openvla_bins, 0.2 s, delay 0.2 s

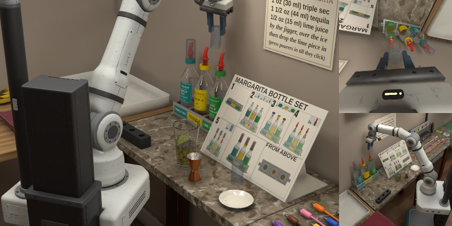R 169 -296 1919, 8 82 57, -78 -31 55, 39. Base. Camera 865, 0 -92 -38

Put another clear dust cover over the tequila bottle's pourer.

121 127 152 123 144 134 87 128 128 128
